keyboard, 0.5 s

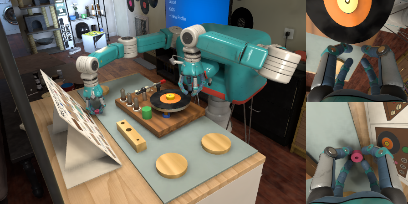R -284 560 947, 0 100 0, -86 0 51, 30, tips 0 -21 123, 21 0 123, 0 22 123, -22 0 123. L 124 446 864, -1 100 0, -14 0 99, 28, tips 0 20 123, 21 0 123, 0 -21 123, -20 0 123. Base. Camera 584, -3 49 87, 100 6 0

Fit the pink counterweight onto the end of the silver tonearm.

R> d1 f1 x26 thumb 0 9 0 index -11 0 0 middle 0 -8 0 ring 9 0 -1
